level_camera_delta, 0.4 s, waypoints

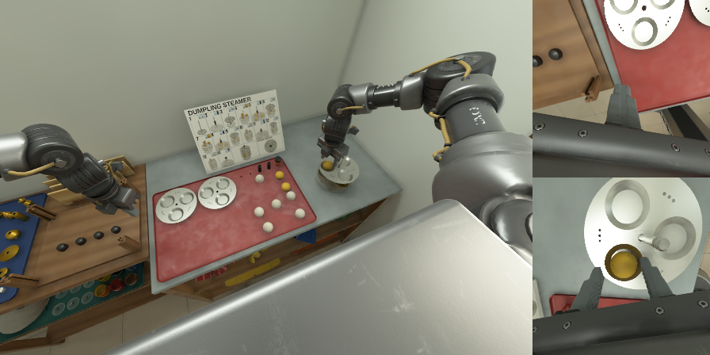R 264 606 524, 16 98 12, 60 0 -80, 52. L -424 559 264, 0 100 0, 99 0 -14, 0. Base. Head -22 54. Camera 746, 0 81 58, 100 0 0

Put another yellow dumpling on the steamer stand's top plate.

R354534507473457521500 L500500500500500500501 B500500500 E500500
